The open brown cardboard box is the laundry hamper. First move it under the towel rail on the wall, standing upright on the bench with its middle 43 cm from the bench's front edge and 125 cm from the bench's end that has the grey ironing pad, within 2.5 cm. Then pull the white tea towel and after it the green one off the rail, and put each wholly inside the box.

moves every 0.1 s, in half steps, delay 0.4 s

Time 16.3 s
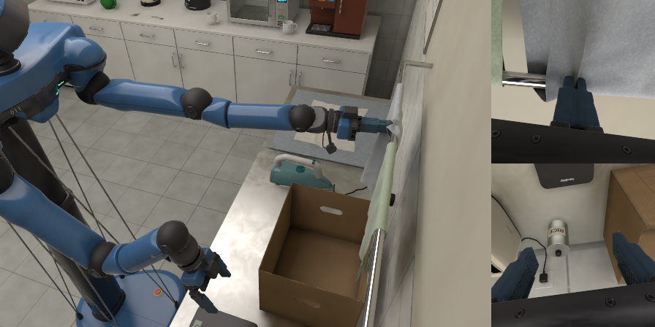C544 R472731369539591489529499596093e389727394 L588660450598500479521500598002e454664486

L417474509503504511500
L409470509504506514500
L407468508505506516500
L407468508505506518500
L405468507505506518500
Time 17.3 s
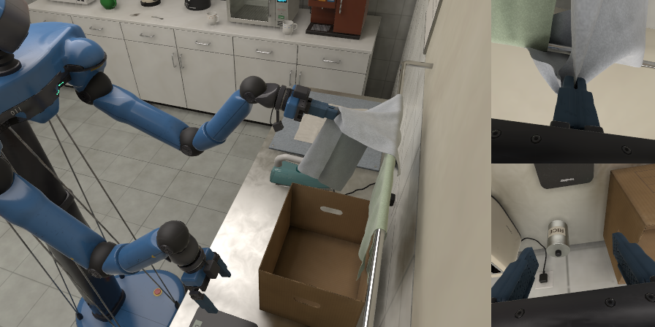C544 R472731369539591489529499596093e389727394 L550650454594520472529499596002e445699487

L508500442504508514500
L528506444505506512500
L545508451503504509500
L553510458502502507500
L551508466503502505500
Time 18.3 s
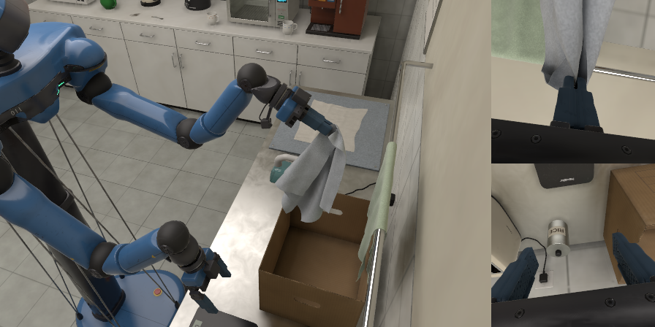C544 R472731369539591489529499596093e389727394 L546649432581545463541500591002e448681476

hold
hold
hold
hold
hold
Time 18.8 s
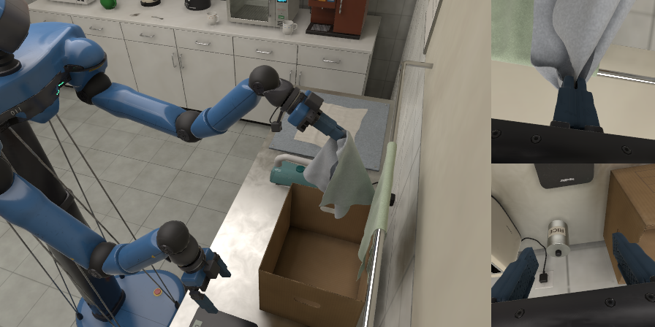C544 R472731369539591489529499596093e389727394 L551650429580547464542500591002e449675475

hold
hold
hold
hold
hold
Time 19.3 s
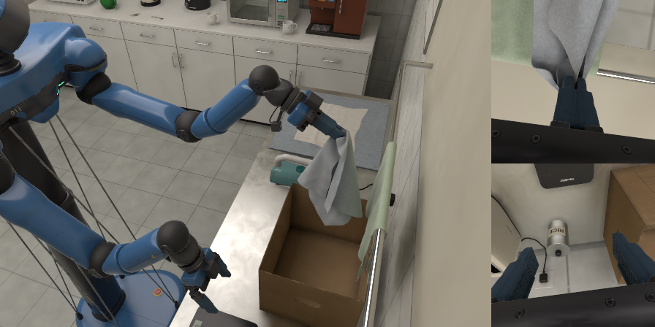C544 R472731369539591489529499596093e389727394 L551650429580547464541500591002e449675475

hold
hold
hold
hold
hold
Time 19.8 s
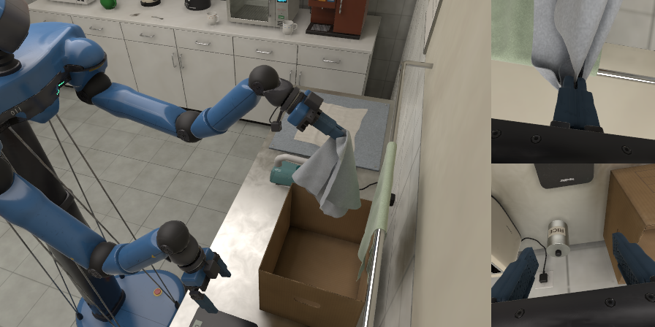C544 R472731369539591489529499596093e389727394 L551650429580547464541500591002e449675475

hold
hold
hold
hold
hold
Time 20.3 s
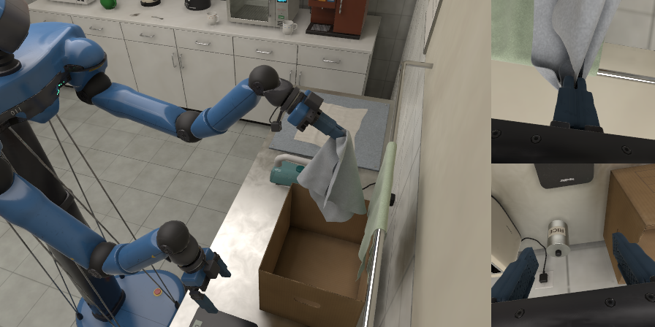C544 R472731369539591489529499596093e389727394 L551650429580547464541500591002e449675475

hold
hold
hold
hold
hold
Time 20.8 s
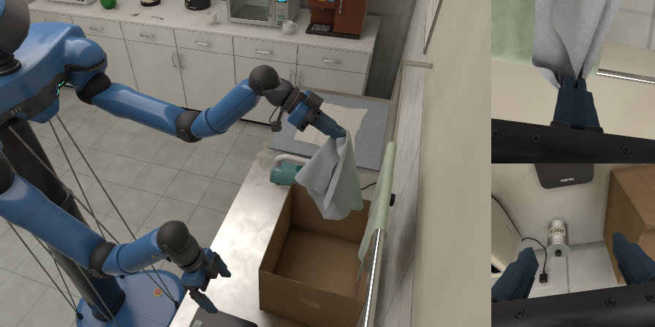C544 R472731369539591489529499596093e389727394 L551650429580547464541500591002e449675475

hold
hold
hold
hold
L500502500
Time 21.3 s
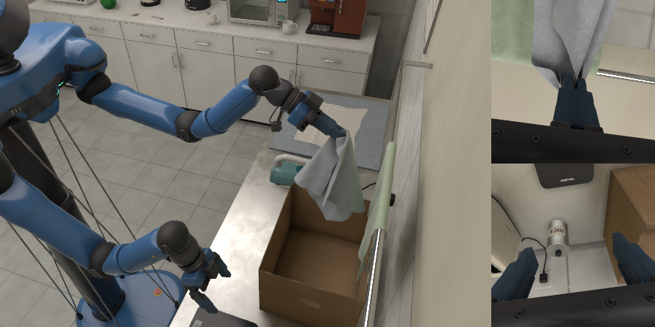C544 R472731369539591489529499596093e389727394 L551650429580547464541500591002e449675475

L500514500
L500532500501500504500
L499558502504500508500
L497580501505500510500
L498592499505500510500
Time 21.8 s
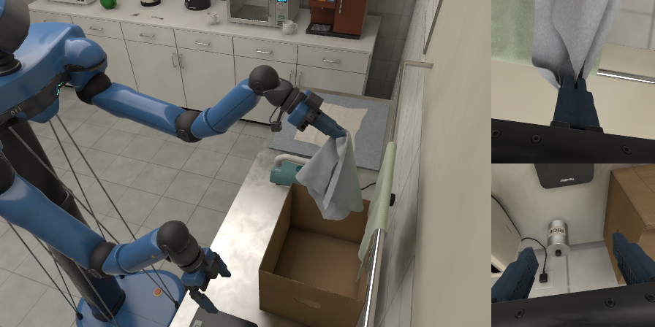C544 R472731369539591489529499596093e389727394 L551650429580547464541500591002e449675475

L500598500505500512500
L497602501506500514500
L495602503506500514500
L490602505508500515500
L487604506507500517500
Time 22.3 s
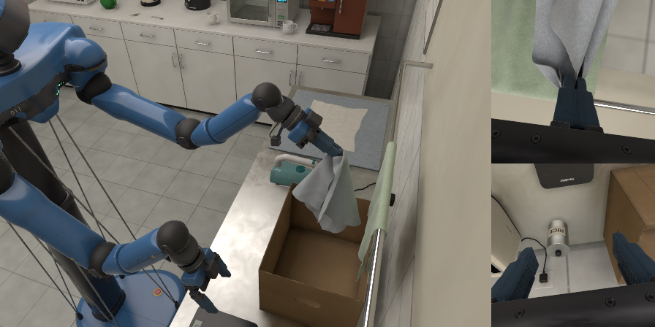C544 R472731369539591489529499596093e389727394 L551667429577554465541500591002e447683476

L485606508508500520500
L482608511508500520500
L482606511508500520500
L480606510508500520500
L480600510508500520500
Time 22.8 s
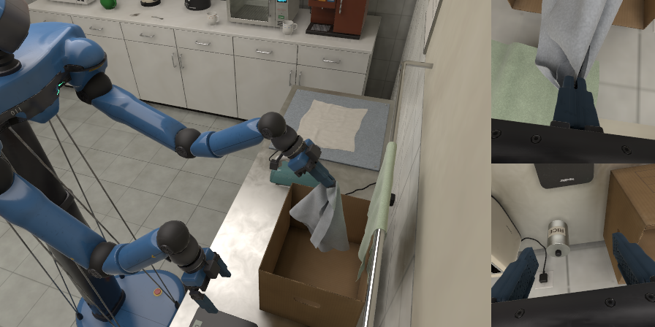C544 R472731369539591489529499596093e389727394 L549696430568567469541500591002e445694478

L480598510509500518500
L480592510509500518500
L478592510509502518500
L480588510507500517500
L482580511506500514500
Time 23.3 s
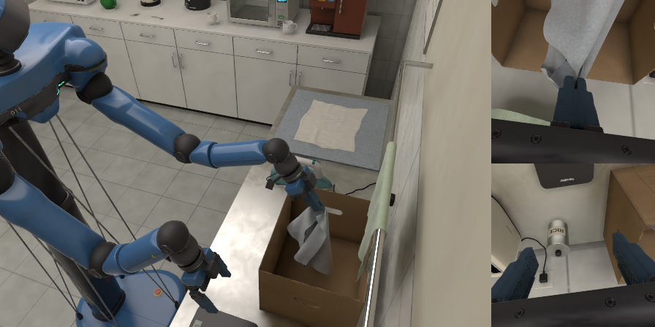C544 R472731369539591489529499596093e389727394 L544726433554581475541500591002e442700479

L485558508505500512500
L490538505504500508534
L495516503
hold
L498498499
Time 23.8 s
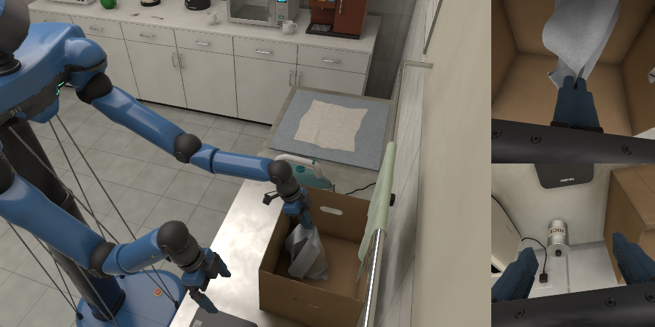C544 R472731369539591489529499596093e389727394 L539752435540590482541500591002e442699479

hold
hold
hold
hold
hold
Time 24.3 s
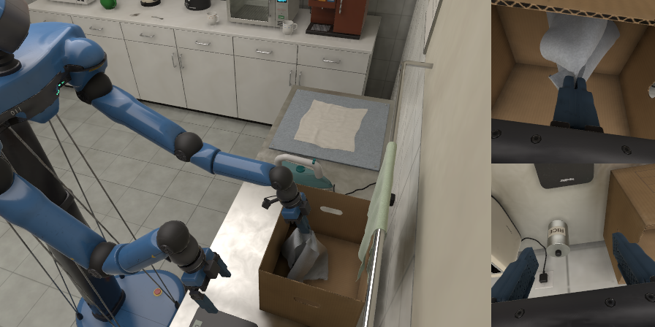C544 R472731369539591489529499596093e389727394 L538757436537591483541500591002e443698479

hold
hold
hold
L500484500499500497500
L498464499497500495500
